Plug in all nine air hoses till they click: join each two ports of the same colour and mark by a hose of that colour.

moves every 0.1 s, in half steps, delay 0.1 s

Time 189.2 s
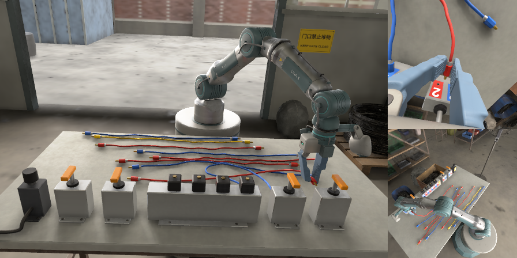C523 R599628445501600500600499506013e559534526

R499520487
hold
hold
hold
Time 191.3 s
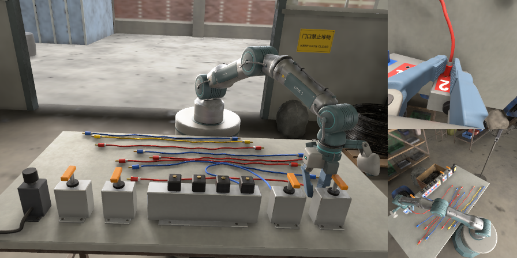C523 R599632434500600501600500500013e561547518

R499498470
R499498470
hold
hold
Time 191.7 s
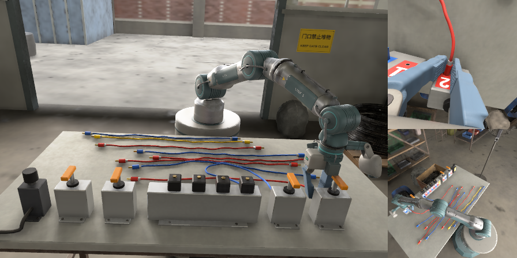C523 R599632433499600501600501500013e561549516

R499498489497498499500
R500498500500500500500
hold
R498498501500500500510
R498498501500500500503
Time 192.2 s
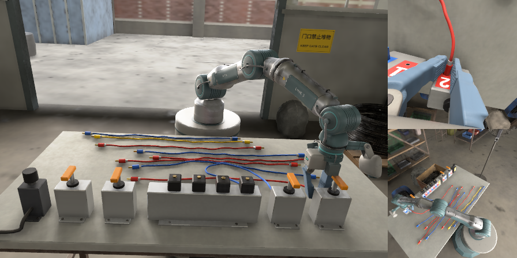C523 R599631433499600501600501500013e561548517

R498496501
R498480505499504498500
R494460511499510498500
R472444520498520496500
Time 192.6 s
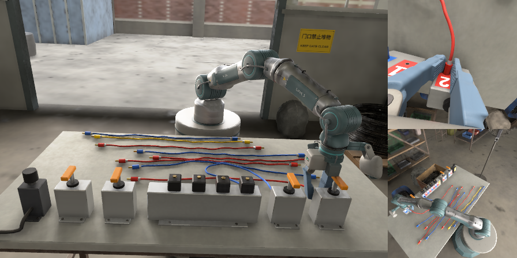C523 R599630433499600501600501498016e560546518

R439444526499528494506
R407462527498534492500
R389484527499534494500
R385500527499534494500
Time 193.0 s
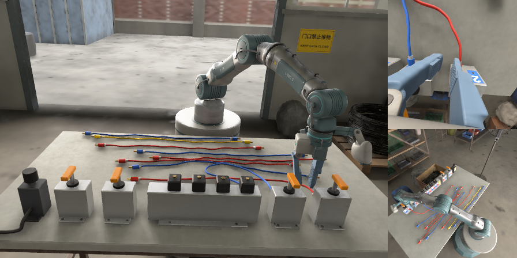C523 R586621437504600500598496478022e550531524

R384500525497534495500
R382500526497534495500
R382500526497532495500
R381500524496534495500
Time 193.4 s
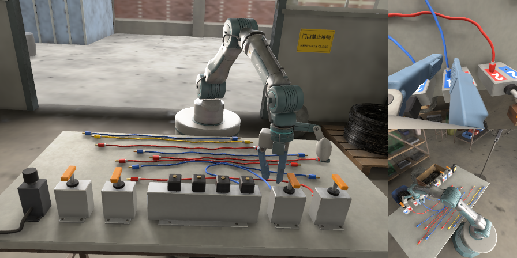C523 R563622442508600497590492456022e537520531

R381500524497534497500
R384498525497534497500
R384500525497532497500
R381500524496534495500
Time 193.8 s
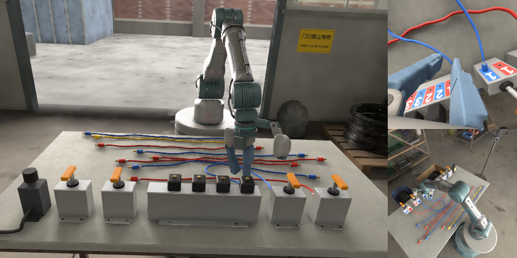C523 R540623446510599492576487437022e526514536

R381500524496534495500
R381500524495534498500
R384500525495532498500
R384500525495534498500
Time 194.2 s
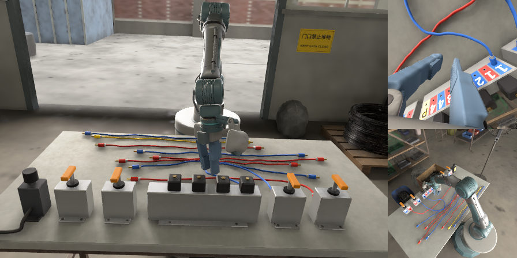C523 R516623450511598486559483421022e516511541

R383500523495534498500
R383502523496534500500
R383502523494532501500
R384508525494534501500
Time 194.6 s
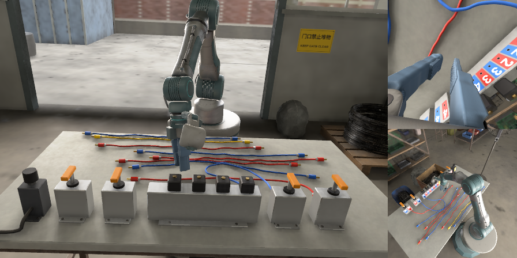C523 R492624454509598481539479410022e507510545

R386514526494534501500
R388524525496534500500
R396528523494532501500
R419526520496526500500
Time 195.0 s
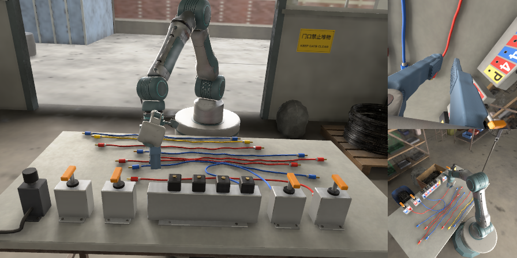C523 R469628459505597475517475405022e497511546

R448518515496516502500
R475508507499508503500
hold
hold
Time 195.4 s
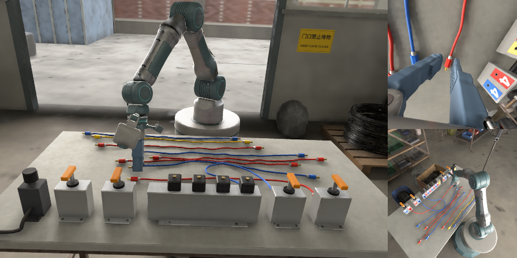C523 R459631461502596473506473404022e494513546

hold
hold
hold
R505498502
hold
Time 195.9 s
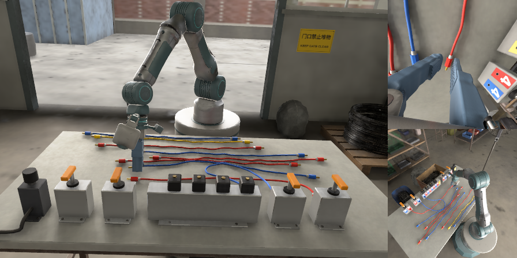C523 R459631461502596473507473404022e494513546

hold
hold
R503508497
R503522492500502500500
R503534488500504500500
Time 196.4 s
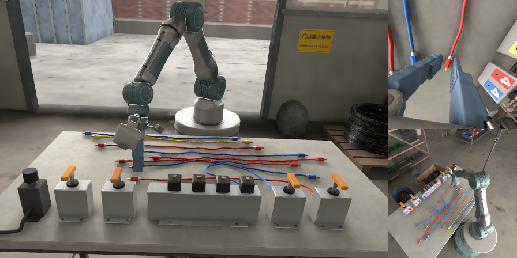C523 R459633460502596473506473404022e494514545

R501536488
R502532490
R501524493
R501512497
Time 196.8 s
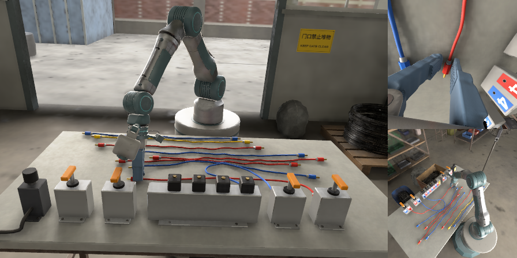C523 R459640458501596473505473404022e492517540

hold
R502506499498500501496
hold
hold
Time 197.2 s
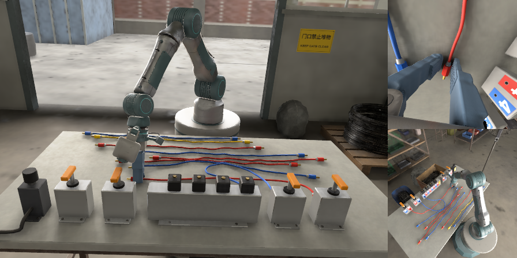C523 R459640458501596473505473404021e492518540

hold
R502502499497500499491
R502502499497500499482
hold
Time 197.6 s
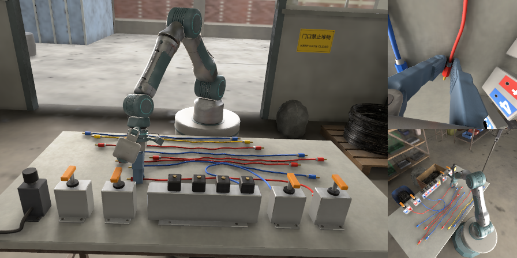C523 R459641458502596473505473404014e492518540

hold
hold
hold
R502484504
R500462509
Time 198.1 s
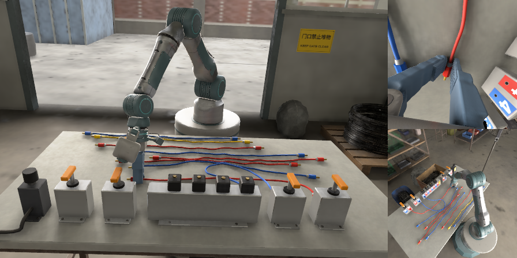C523 R460641457502596472505472404013e492517541

R502424519
R507402525501498502500
R524408520503486501500
R544434509506472499500
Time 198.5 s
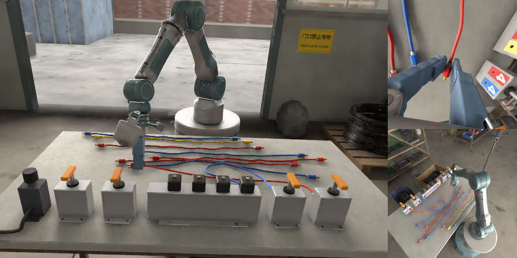C523 R461624461502596472508472404013e497510549

R557468496509464500500
R563488489507462501500
R565500488507460501500
R565500488507460501500
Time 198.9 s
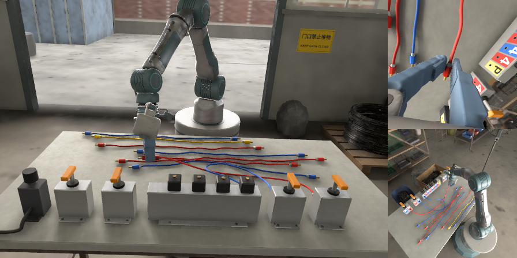C523 R473621459507598479533478408013e501509548

R563500489507460501500
R565502488506460504500
R563500489506460504500
R563500489506460504500
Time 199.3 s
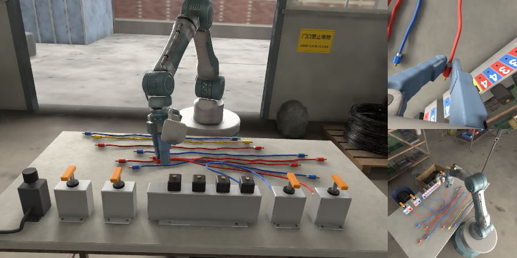C523 R485621457510599486558483420013e505510544

R563500489505460502500
R563500489504460505500
R562498487504460505500
R563500489504460505500
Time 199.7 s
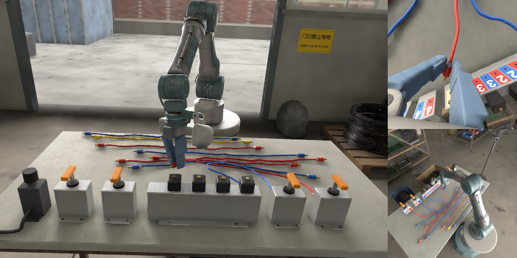C523 R498622454509599493578488439013e510512541

R562502487504460505500
R562502487503460505500
R562500487503460505500
R560498488503460505500
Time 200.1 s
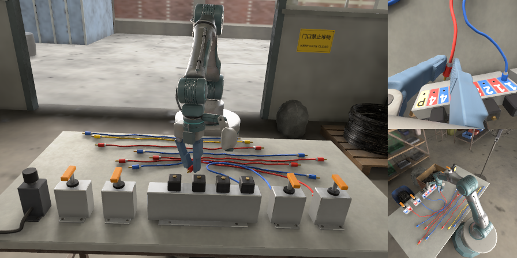C523 R510623451507600497593493463013e516514537

R560500488503462505500
R557506485501462506500
R547520478501466506500
R533534472500470504500
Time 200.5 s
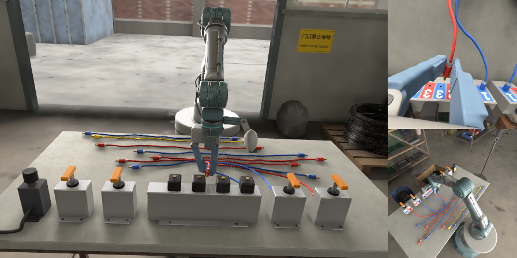C523 R521624448502600500599498489013e522517533

R517542470499478503500
R504536476499486503500
R499520489
R500504496498498501500
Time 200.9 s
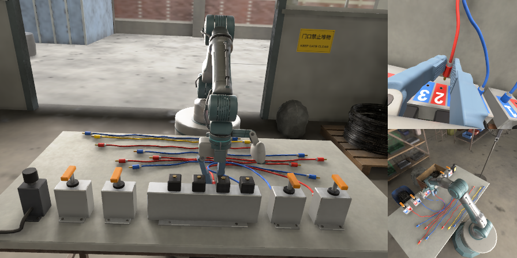C523 R523632443500600501600500500013e523523527

R501496502
hold
hold
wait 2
R498498501
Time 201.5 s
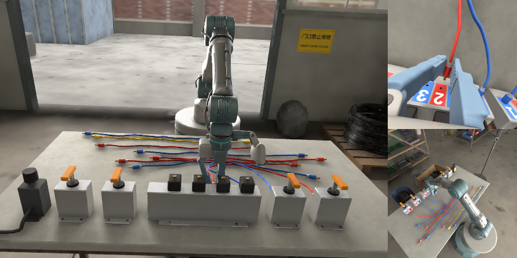C523 R523632443500600500600500501013e523522527

hold
hold
hold
R498496492
R498496481
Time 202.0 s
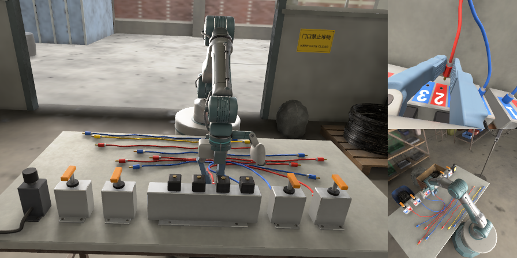C523 R523632442500600500600500501013e523523527

R498496472
R499496474
R500496476
R500498480
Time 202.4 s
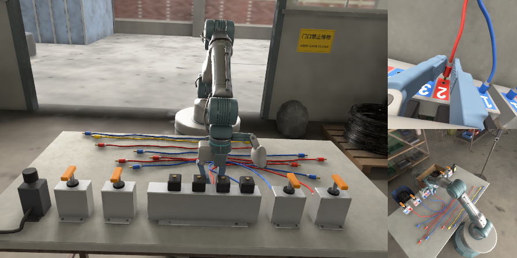C523 R523632437500600500600500501013e523527523

R500498480
R500496485
R500498485
hold
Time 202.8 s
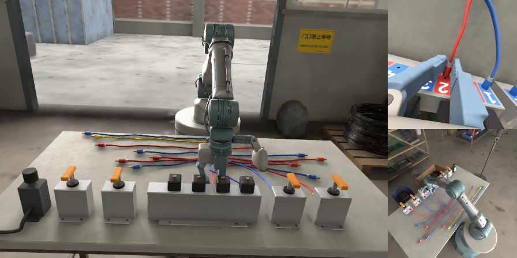C523 R523632435500600501600500500013e523529521

hold
hold
R500498487496498500500
R500498480
R501498473
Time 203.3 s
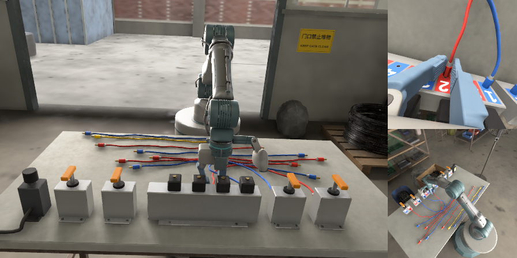C523 R523632434500600500600500501013e523530521

R501498469496500500500
R501500469
hold
hold
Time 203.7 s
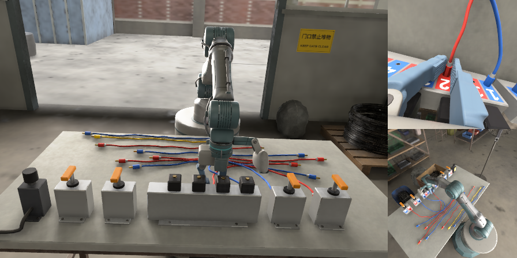C523 R523632432500600501600500500013e523532519

R499498489496498500500
R500498500500500500500
R501498502
R501498502500500500510
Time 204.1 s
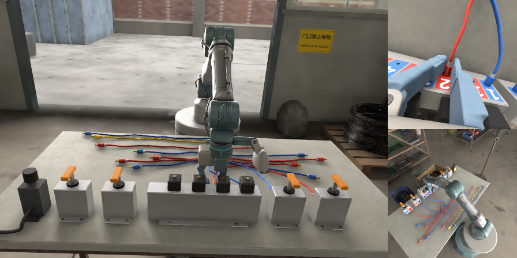C523 R523632432500600501600500500013e523531520

R500498500500500500503
R501496502
R501480506499496498500
R506460513499492498500
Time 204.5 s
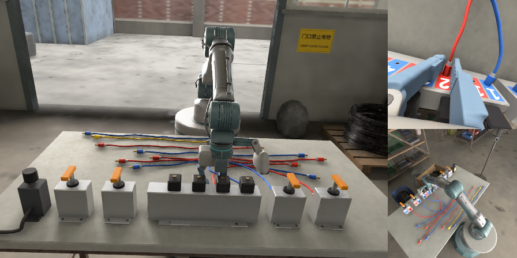C523 R523631432500600501600500501016e523530520

R530444526498480496500
R561448538499470494506
R590466547500462491500
R605488551502460490500
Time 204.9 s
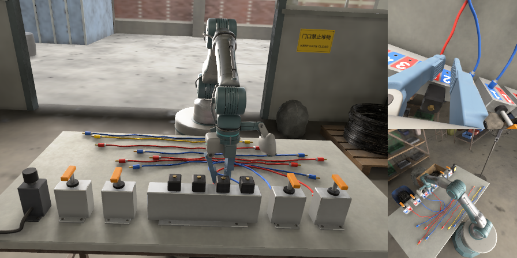C523 R533622439504600501598496519017e527523527

R610502553504458489500
R613502554505458491500
R611502555505460491500
R611502555505460491500
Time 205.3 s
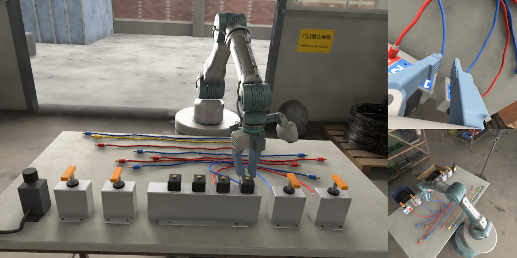C523 R556623449509599505588490546022e535519532

R608500554505460491500
R610502553507458490500
R610500553507460490500
R608502554507460492500
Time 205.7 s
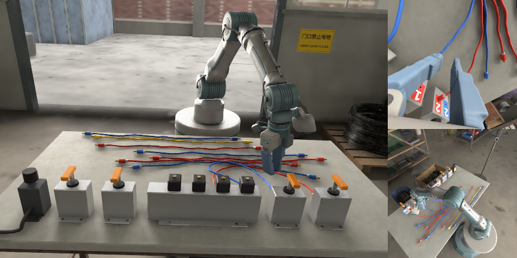C523 R578623460512599512571483568022e544519534

R608504554507460492500
R608510554507458492500
R604520553510460493500
R595530553508462494500
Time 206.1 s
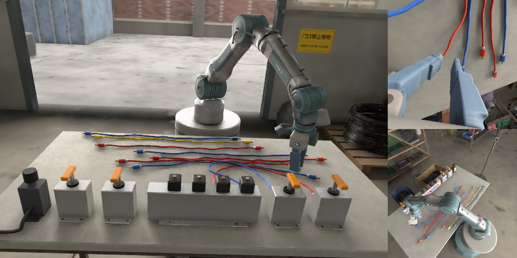C523 R600626471511597521548476585022e555522535

R574532541506472495500
R548526528505482496500
R522512514504492498500
R505504506502496499500
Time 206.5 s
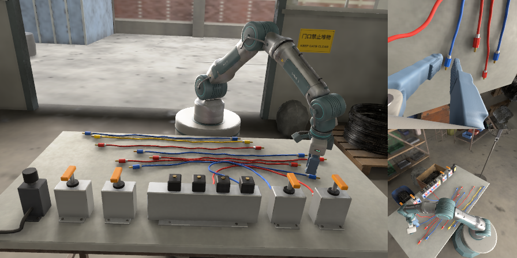C523 R611632477509596526534472590022e562526534

hold
hold
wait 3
R496496502
hold
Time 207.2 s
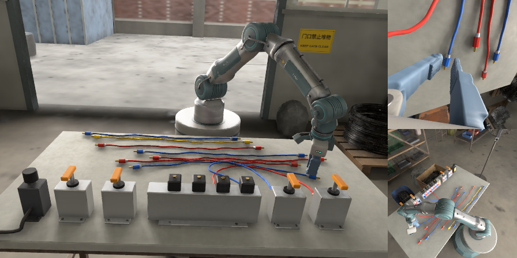C523 R611632477510596526534472590022e562526534

R496496502
hold
hold
R498510505
R499524507500498500500
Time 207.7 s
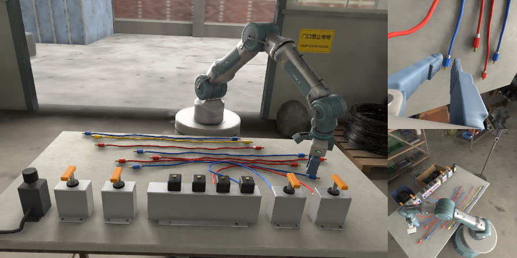C523 R611632477510596526534472590022e562526534

R499534512
R501536511
R501532511
R500526509
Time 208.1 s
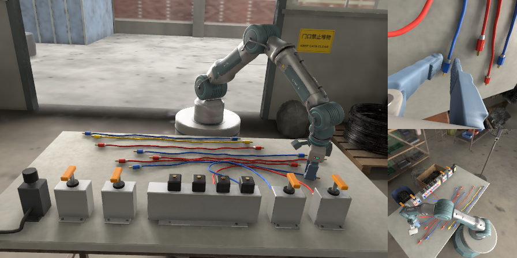C523 R611640479509596526533472590022e563529532

R501512506
R501506506500498500495
hold
hold
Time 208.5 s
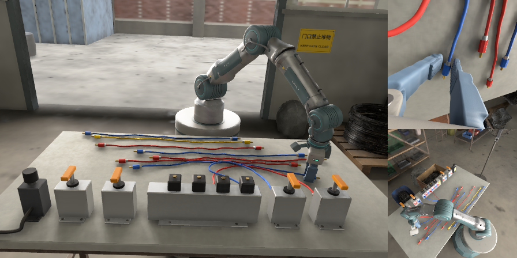C523 R611640479509596525533473591022e563529532

R501506506502500499500
hold
hold
R499502503500500500483
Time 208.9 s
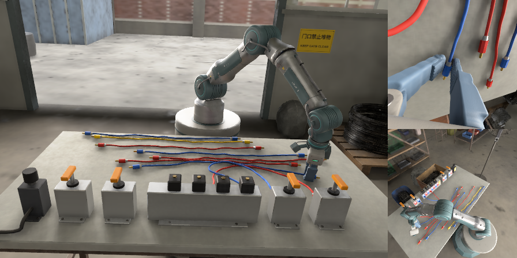C523 R611641479509596526533473590017e563529532

hold
hold
hold
hold
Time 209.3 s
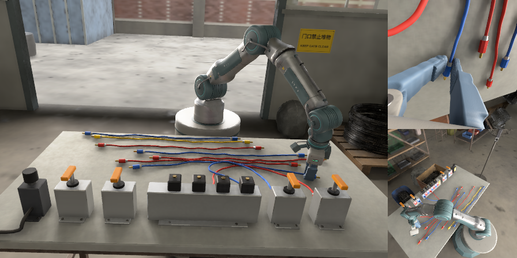C523 R611641479509596526533472590013e563529532

hold
R500486504500504500500
R499464503498508501500
R500434496496518502500
R499418487495528503500
R498432477493534503500
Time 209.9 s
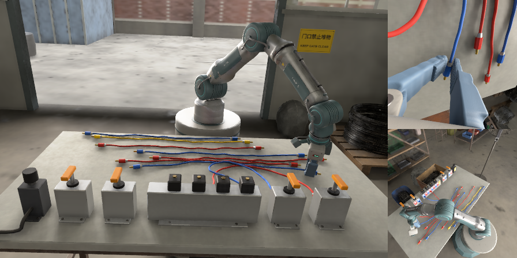C523 R612633479511597524541474588013e561524536

R497460470491538504500
R497484464492538506500
R498490461494538505500
R498492461494538505500
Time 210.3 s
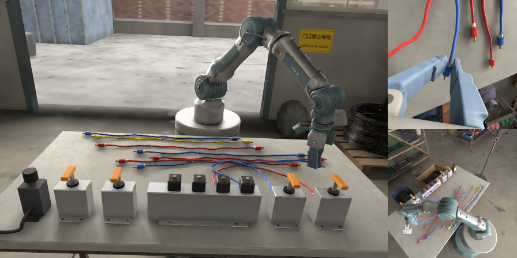C523 R611626472512598516563480575013e560523537

R498492461492538506500
R497494464492538506500
R497492464494538507500
R497492464494538507500
